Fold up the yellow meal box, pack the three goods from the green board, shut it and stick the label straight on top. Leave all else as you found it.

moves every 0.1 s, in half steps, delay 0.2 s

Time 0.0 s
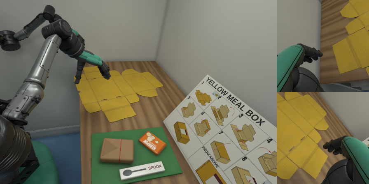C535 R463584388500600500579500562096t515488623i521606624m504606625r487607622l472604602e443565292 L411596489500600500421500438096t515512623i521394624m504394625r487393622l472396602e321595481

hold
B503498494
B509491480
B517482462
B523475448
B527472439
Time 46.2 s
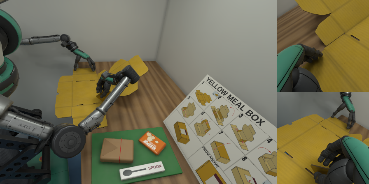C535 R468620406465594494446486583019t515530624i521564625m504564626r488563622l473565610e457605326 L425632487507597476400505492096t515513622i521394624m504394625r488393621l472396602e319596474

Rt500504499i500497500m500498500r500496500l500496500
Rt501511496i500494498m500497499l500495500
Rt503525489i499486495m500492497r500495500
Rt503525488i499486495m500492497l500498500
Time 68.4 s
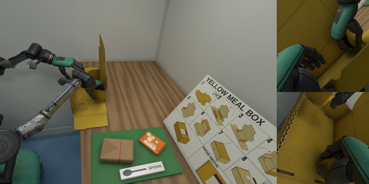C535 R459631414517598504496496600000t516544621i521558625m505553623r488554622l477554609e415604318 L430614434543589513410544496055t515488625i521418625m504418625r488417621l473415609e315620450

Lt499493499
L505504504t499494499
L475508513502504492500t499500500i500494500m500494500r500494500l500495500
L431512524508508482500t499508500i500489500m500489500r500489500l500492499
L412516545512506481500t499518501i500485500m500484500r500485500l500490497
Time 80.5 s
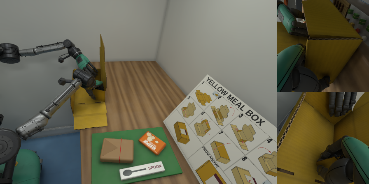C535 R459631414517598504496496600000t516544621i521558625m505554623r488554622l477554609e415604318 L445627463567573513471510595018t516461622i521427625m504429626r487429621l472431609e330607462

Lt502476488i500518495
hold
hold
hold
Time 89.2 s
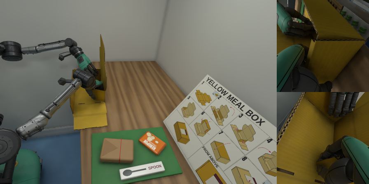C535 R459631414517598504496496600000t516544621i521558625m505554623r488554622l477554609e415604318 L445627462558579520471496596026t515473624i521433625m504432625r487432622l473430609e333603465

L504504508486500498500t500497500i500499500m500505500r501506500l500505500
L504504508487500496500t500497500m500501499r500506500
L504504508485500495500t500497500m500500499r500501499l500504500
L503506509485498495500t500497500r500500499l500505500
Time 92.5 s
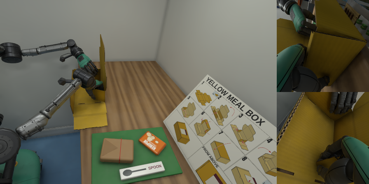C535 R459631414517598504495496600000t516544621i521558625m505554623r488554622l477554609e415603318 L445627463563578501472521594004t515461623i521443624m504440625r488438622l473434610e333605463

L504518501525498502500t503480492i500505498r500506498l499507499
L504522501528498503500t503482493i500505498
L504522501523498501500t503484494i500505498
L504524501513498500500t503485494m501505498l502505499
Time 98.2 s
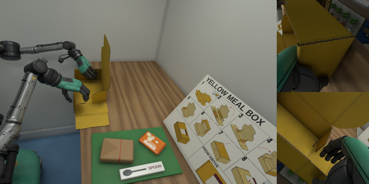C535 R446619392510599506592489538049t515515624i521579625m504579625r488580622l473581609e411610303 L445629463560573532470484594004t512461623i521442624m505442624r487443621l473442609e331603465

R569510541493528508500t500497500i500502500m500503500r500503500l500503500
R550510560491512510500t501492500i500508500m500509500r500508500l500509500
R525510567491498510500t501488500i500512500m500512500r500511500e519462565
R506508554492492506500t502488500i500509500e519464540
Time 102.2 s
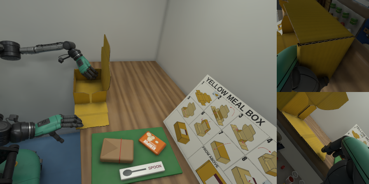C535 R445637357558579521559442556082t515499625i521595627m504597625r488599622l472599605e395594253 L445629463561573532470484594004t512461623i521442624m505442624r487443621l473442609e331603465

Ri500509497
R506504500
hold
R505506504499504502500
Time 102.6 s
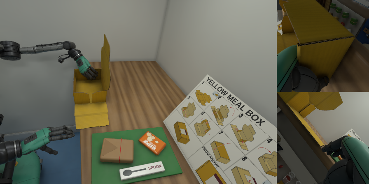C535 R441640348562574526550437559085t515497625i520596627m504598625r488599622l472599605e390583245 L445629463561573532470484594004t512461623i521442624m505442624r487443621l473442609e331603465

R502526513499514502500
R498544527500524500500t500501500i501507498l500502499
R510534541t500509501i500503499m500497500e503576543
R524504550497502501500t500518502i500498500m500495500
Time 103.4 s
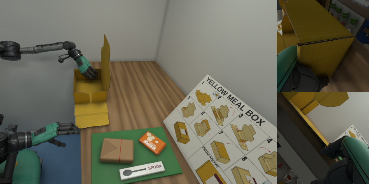C535 R445638357563575522555438556064t515511626i521590628m502590625r488597622l472600604e393594252 L445629463560573532470483594004t512461623i521442624m505442624r487444621l473442609e331603465

R516422537492468504500t500507500i500506499m502497500l500494503
R517434539492464504500t501523499i500501501m502493500r500499500 L501538498
R517442545492462506500t501527498i500497501m502492500
R517446552492460506500t501515499i500495500m501491500r500493500l500494502
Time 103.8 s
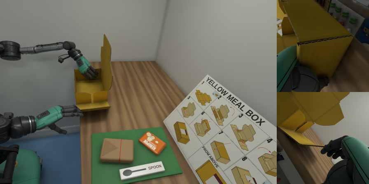C535 R447621364556577531543441569065t515511625i521592628m503589625r487593621l472595607e398584250 L445629463560573533470483594004t513461623i521442624m505443624r487444620l473442609e331603465

R514450561491462503500t499486500i500498497m500500501
R515454570489462501500t499486501i500511497m500499500r500498500l500499500
R516462581487462500500i500507498m500498500r500496500l500497500
R516470587486464498500t500499500i500498500r500495500l500494501
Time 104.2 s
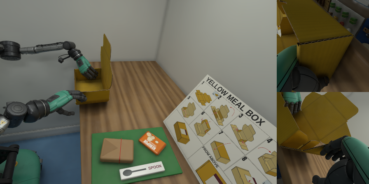C535 R449612374546580538526447580054t515517625i521586626m504584626r487587621l472590609e404580253 L445629463560573533470483594004t513461623i521442624m505443624r487444620l473442609e331603465

R512482592485464495500i500489500l500494501e567468578
R512494594485466495500t500504500i500501500r500497500
R512510592485466493500t501516498i500498500m500495499r500497500l500498500
R513524584488468492500t502529494i500491499m500491498l500498500
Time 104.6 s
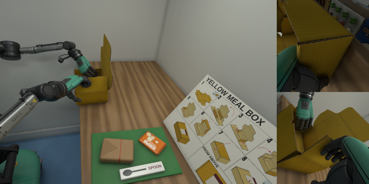C535 R452606395536584541500456590055t515513625i520584626m504581625r487583622l473584609e421574271 L445629463560573533470483594004t513461623i521442624m505443624r487444620l473442609e331603465

R510520554494480494500t503533490i500485498m500489498r500497500l500497500
R507512523t499487502i501499500m500502501l500498500
Ri501505501
Ri501507501
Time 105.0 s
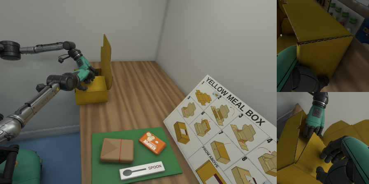C535 R453608406534584542484462591014t517543618i520573624m504572623r487580622l473581609e426571283 L445630463560573533470483594004t513461623i521442624m505443624r487444620l473442609e331603465

Ri501507501
hold
R507514511499496497500i501505500
R513524517497492495500i501504500
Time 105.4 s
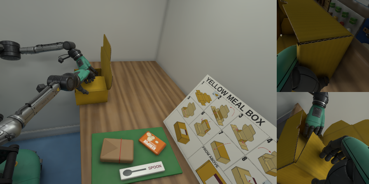C535 R453608406534584542484461591048t515515625i521578626m504578625r487579622l473581609e426571283 L445630463560573533470483594004t513461623i521442624m505443624r487444620l473442609e331603465

R519530521496490492500
R519528519494490492500t500502500i500502500m500499500r500499500
R516526516487494489500t500504500i499496500m500496500r500496500l500496500
R513526513477498486500
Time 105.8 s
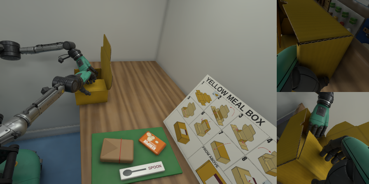C535 R455612409535584542477463590050t515515625i522581625m504578625r487579622l473581609e427572286 L445630463560573533470483594004t513461623i521442624m505443624r487444620l473442609e331603465

R511524510472502483500i500495500
R512520508470502482500t500502500i500495500m500498500r500498500l500498500
R513520506472502483500t500503500i500495500m500497500r500497500l500497500
R513520506478502482500t500507499m500498500r500496500l500496500e507484530
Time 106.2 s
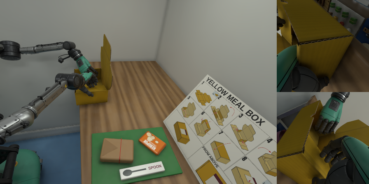C535 R457617410544585527473484595042t515519625i521578626m504574625r487575622l473577609e429570293 L445630463560573533470483594004t513461623i521442624m505443624r487444620l473442609e331603465

R513524504481502481500
R513524504483500482500t500507499i500495500m500498500r500498500
R511528506485500487500i500495499r500497500l500497500
R509530511490500491500i500495499m500497499r500497500l500497500
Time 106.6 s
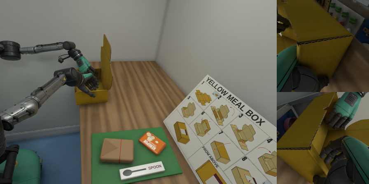C535 R459620410556582515473501596034t515525624i521576626m504572625r487571622l473573609e430567299 L445630463560573533470483594004t513461623i521442624m505443624r487444620l473442609e331603465

R508534509496500492500t501506499i500496499m500497499r500496500l500496500
R509534505497500495500t501508499i500496500
R508528501501500498500t502510498m500498500 L501538498
R507514498508500501500t501510498i500496500m500498500
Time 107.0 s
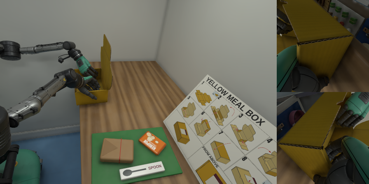C535 R461625410561579511474507596029t515526624i521572625m504568624r487567622l473569609e430570302 L445630463560573533470483594004t513461623i521442624m505443624r487444620l473442609e331603465

R505506497513498504500t501511497i500495499m500497500r500499500l500498500
R505506497515498507500t502511498i500494499m500497500r500498500
R505504497517500507500t502511497i500493498m500496499
R505504497515500505500t503511498i500493499m500495499r500498500l500498500
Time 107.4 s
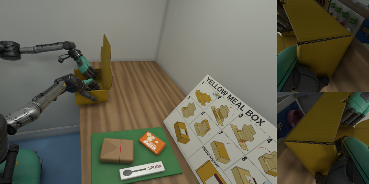C535 R461627409560578517473500596022t514531623i521569625m504567625r487565622l473567609e430572298 L445630463560573533470483594004t513461623i521442624m505443624r487444620l473442609e331603465

R506504496515500505500t503512497i500492498m500494498
R506502496515500507500t503512497i500491499m500493498r500497499
R508504494515500507500t503513496i499490498m500491497l500499500
R508504494515500505500t504514496i499489498m500490497r501495499l500499500
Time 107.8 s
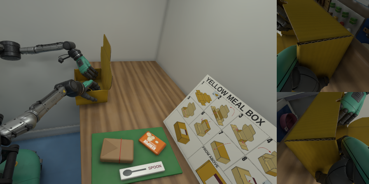C535 R461626408557578526473488596020t514533623i521569625m504567625r487565622l473565609e428574293 L445630463560573533470483594004t513461623i521442624m505443624r487444620l473442609e331603465

R508504494511502504500t504515495i499488497m500489496l500498500
Rt505516495i500487497r501494498
hold
Rt505518494i499486496m501487495r500493497l500498499
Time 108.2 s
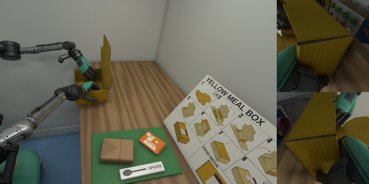C535 R461626408555577532473481594019t514534623i521568626m504567626r488566622l473564610e427576291 L445630463560573532470483594004t513461623i521442624m505443624r487444620l473442609e331603465

hold
Rt506520493
Rt506521492i499485495m500487495
R509504497496502501500
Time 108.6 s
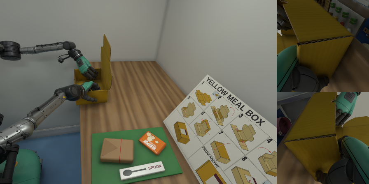C535 R461626408555577531473481594018t514534623i521567626m504567626r487566622l473564609e427576291 L445630463560573532470483594004t513461623i521442624m505443624r487444620l473442609e331603465

R509504499488502498500t506523491i500484495m500486494l500499500
R508504501483502494500t506524490i500484495m501485494
R506504502481502494500
R506506502479502493500t505525489i499485495l500499500e509478524
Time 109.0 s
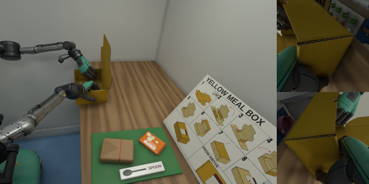C535 R462626408557578526473488596014t515536623i521564625m504564625r487564621l473563609e428574293 L445630463560573532470483594004t513461623i521442624m505443624r487444620l473442609e331603465

R505506504480500496500t504526489i499485495m500487495
R506506502492500499500
R506506500507502504500
R504506499518502508500t503526488i500488496m500489496r500499500l500499500
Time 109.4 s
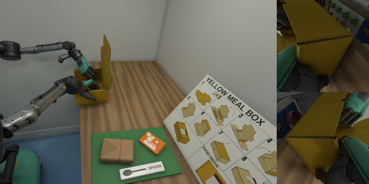C535 R462626408560578517472500596007t517538623i520560623m504559623r488560620l473562609e430571296 L445630463560573532470483594004t513461623i521442624m505443624r487444620l473442609e331603465

R504504499522500509500
R504504499524500510500m501489495r501498500
R504502499525500508500m501488495r501496499
R504502501517502506500i499491497
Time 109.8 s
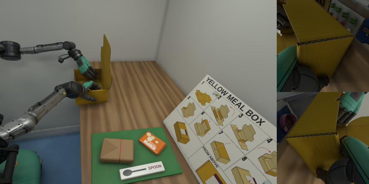C535 R462626407556578528473485595004t515539622i521558623m504559624r488562621l473564609e428574291 L445630463560573532470483594004t513461623i521442624m505443624r487444620l473442609e331603465

hold
R505502504
hold
hold
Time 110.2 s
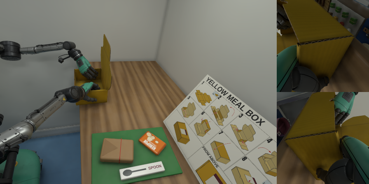C535 R462626407555577533473478594005t515539622i520557624m504559625r488563621l473566610e427576289 L445630463560573532470483594004t513461623i521442624m505443624r487444620l473442609e331603465

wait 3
R507502504
Rt505525489i500492497m501488494r500494498
hold
hold
R507506504500500500500
R506512506489500494500
R508518509478502489500t505525489i500493498r500493497l499495499
R508524509475502488500
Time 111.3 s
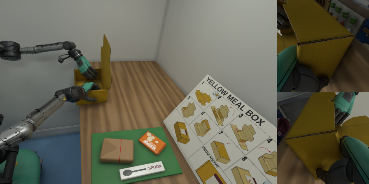C535 R462626407556577531472482594004t515539623i521557624m504559624r488562621l473565609e428575290 L445630463560573533470483594004t513461623i521442624m505443624r487444620l473442609e331603465

R508530507476502488500
R509532505485502493500
R510534503493502496500t504528486i499488495m500493498r501499500 L501540498
R508536501
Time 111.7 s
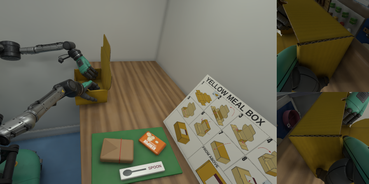C535 R462627407563575520472498596004t515539623i521557624m504558623r487559620l472561609e429574295 L445630463560573532470483594004t512461623i521442624m505443624r487444620l473442609e331603465

R510538501
R510538501
R510538501
hold
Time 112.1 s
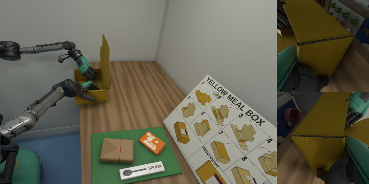C535 R462628407564575520473498596004t514540622i521558624m504559624r488560620l472561609e429575295 L445630463560573533470483594004t512461623i521442624m505443624r487444620l473442609e331603465

hold
R508520502497500501500 L503522503500502500500
R508504502500500500500 L507506504
R514502502 L514504502
R523502501 L521504499501500498500
R533502496 L532506492
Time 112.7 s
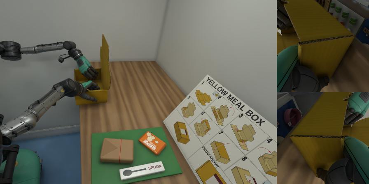C535 R463627408563575520473498596004t514540622i521558624m504559625r488560621l472561609e429574294 L446629464560573532470483594004t513461623i521441624m505442624r487444620l473442609e332603465

R541504490 L542506488
R552504489 L550506487
R556504491 L552506488
R554506490 L554506488
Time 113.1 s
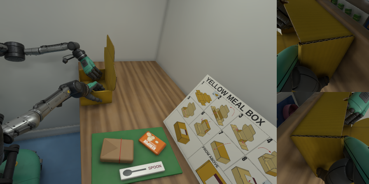C535 R471627406563575520473498596004t515540622i521558624m504559625r488560621l472561609e429572295 L455629462560573533469483594004t514461623i521441624m505442624r487444621l473442609e340603463

R551506491 L552506488
R545504491 L545506490
R538504493t504526487i499487494m501491496l501499500 L537506491
R529506495 L528506492
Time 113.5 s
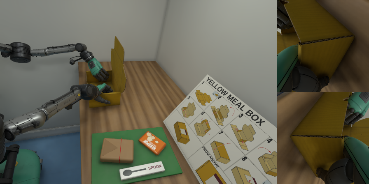C535 R481627404563575520473498596004t515540622i521558624m504559625r488560621l472561609e430569297 L465629460560573533469483594004t514461623i521441624m505442624r487444621l473442609e350601458

R520506498 L518506495
R511504499 L509506497
hold
hold
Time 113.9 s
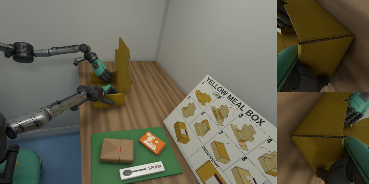C535 R485627403563575520473498596004t514540622i520558624m504559625r488560621l473561609e430569298 L469629459560573533469483594004t514461623i521441624m505442624r487444620l473442609e354599457

Lt504470485m500507497r501502499
L500500500500500500500
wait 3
Rt502523490i500489496m500492497 Lt503475488i499512495m500506497
Rt501510497i500495499m500497499r500499500 Lt501489496i500505498m500503499r500501500
Rt500499500i500501500m500501500r500501500l500501500 Lt500501500i500499500m500499500r500499500
Lt500501500m500499500l500499500
Rt500499500i500502500m500502500r500502500l500502500 Lt500501500i500498500m500498500r500498500l500497500
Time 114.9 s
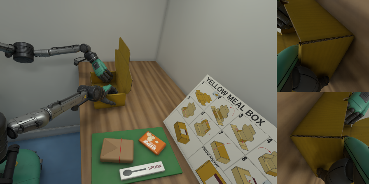C535 R486627403563575520473498596005t514539623i520559624m504560625r488561621l473561609e430569298 L469629459560573533469483594005t514461623i521440624m505442624r488443621l473442609e354599457

Rt500498500i500502500m500502500r500503500l500503500 Lt500501500i500498500m500498500r500497500l500496500
Rt500497500i500504500m500504500r500504500l500504500 Lt500504500i500495500m500496500r500495500l500494500
Rt501497500r500501500 Lt501508500i500495500m500496500r500494501l500492500
Rt501495500l500503500 Lt501508501i500496501l500494500
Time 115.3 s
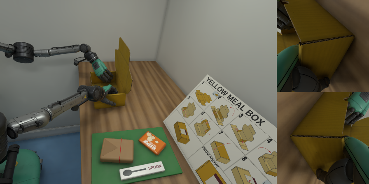C535 R486627403563575520473498596011t514537623i520562624m504562625r488563621l473564609e430569298 L469629459560573533469483594011t514464624i521438624m505439624r488441621l473439609e354599457

Rt501495501i500501501r500500501 Lt501505501i500499501m499498501r499497501
R500500500t500494501i501502501m500502500r500503501l500503500 L500500500t501504501i500499501m499497501r499496500l500497500
R503474503492502499500t500489501i501507501m500508500r500509500l500508500 L492476499490498499500t501508500i500493500m500491500r500491500l500492500
R505438504485504499500t500485501i501513500m500513500r500513500l500512500 L481446500478492497500t500513500i500488500m500487500r500489500l500487500
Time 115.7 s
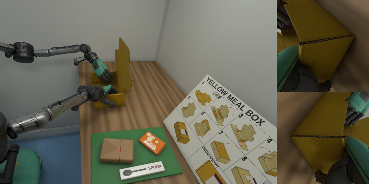C535 R486627403563575520473498596019t515531623i520565625m504565625r488565621l473567609e430569298 L469629459560573533469483594023t514472624i521433625m504435625r488435622l473432609e354599457

R489410501489508509500t500487501i500512500m500512500r500511500 L470418501472488503500m500489500r500489500l500490500
R466408487497512522500t500499500i499500500m500499500r499500500l499500500 L463406497475486513500t500500499i500501500m500501500r500499500l500501500
R459422459501514530500t500498500i500501500m500501500r500501500l500502500e494460454 L464410495479482514500t501500500i500501500m500501500r500499500l500501500
R460446430500514532500t500494500i500506500m500506500r500507500l500508500e489468437 L470432496479476512500m499500500
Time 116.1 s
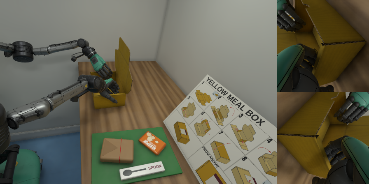C535 R484614403560579512477503597046t515517625i521577625m504578625r488578621l473579609e431562298 L464617459557578525464497593047t515484624i521422625m504422625r487422622l473420609e352597460

R466466409496512530500t500487500i500514500m500514500r500514500l501511500 L472446502479470512500t500502500i500498500m500498500l500498500
R474476399495510528500t500483500i500517500m500516500r500516500l501512499 L474450502480468510500
R478484392496508526500t500482500i500516500m500517500r500515500l500512497 L473456504480468508500
R481488391496508526500t500483499i500513500m500517500r500514500l500512495 L473456504482468509500
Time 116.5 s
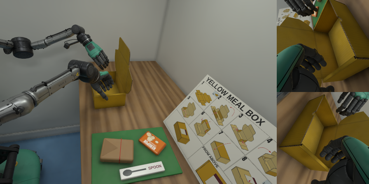C535 R475604388543590507485499599062t515509625i521586626m504586625r487587622l473587609e427557283 L457603459545587522447506585045t515483624i521424625m504424625r487423622l473421609e349594463

R478494392496508526500t500489498i500508499m500512500r500513500l499510495 L473456504482468509500
R476500391496508524500i500506499r500507500l499507496e457498425 L473454506480468508500
R474506393496508524500r500503500 L472458508480468508500
R471508394496510524500r500501500 L470458507482470509500
